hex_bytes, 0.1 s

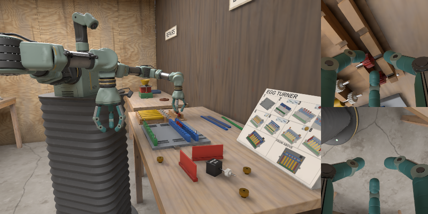R -190 222 709, 0 100 -1, 15 -1 -99, 37, tips 0 -26 146, 23 13 147, -23 13 147. L 126 336 1456, 0 100 0, 97 0 23, 34, tips 0 25 147, 22 -13 147, -22 -12 147. Base. Camera 387, 0 21 98, 100 2 0

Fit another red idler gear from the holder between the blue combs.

800800800800800800BE7800800800800800800800800800804802822800800800C0C800800800800800800800800800800800800
